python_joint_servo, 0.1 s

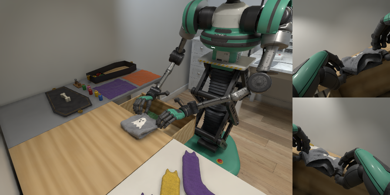R joints -2 24 -17 80 8 21 27, 521 -198 773, 71 37 -60, 65 0 76, 28, tips 15 27 124, 21 70 125, 4 71 125, -13 69 122, -28 70 109. L joints 32 10 -81 64 104 56 -48, 525 -63 768, 76 -25 -60, -62 0 -79, 16, tips 16 -36 122, 21 -65 124, 4 -68 124, -13 -67 122, -27 -69 109. Torso joints 305. Base. Camera 1038 396 1330, -59 -63 -50, -71 70 -5
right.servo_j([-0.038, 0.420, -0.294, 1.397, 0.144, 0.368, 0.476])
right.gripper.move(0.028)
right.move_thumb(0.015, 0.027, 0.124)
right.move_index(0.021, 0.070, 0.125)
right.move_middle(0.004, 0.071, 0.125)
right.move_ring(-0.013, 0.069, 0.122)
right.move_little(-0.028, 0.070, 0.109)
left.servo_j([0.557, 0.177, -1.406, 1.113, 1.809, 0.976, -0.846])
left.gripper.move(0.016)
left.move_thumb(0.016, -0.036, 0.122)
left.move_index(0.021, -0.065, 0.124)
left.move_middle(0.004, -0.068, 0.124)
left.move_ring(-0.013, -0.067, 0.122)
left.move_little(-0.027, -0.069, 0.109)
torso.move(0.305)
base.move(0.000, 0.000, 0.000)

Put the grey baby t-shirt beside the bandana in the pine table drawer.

right.gripper.move(0.030)
right.move_thumb(0.015, 0.025, 0.125)
right.move_index(0.021, 0.069, 0.125)
right.move_middle(0.004, 0.069, 0.125)
right.move_little(-0.028, 0.071, 0.109)
left.gripper.move(0.005)
left.move_thumb(0.016, -0.042, 0.120)
left.move_index(0.021, -0.060, 0.123)
left.move_middle(0.004, -0.065, 0.123)
left.move_ring(-0.013, -0.064, 0.122)
left.move_little(-0.027, -0.065, 0.109)
